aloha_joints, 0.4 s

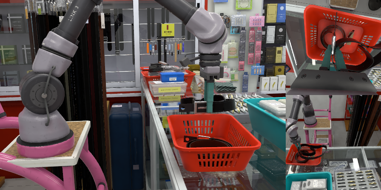R joints -22 26 -32 106 0 62 -37, 752 -125 172, 0 0 -100, -3 100 0, 13. Camera 496 -1013 419, 5 98 -22, 100 -6 -2
[-0.383, 0.448, -0.563, 1.850, 0.001, 1.085, -0.639, 0.16]

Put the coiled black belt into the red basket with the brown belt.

[-0.202, 0.513, -0.499, 1.826, 0.036, 1.029, -0.898, 0.11]
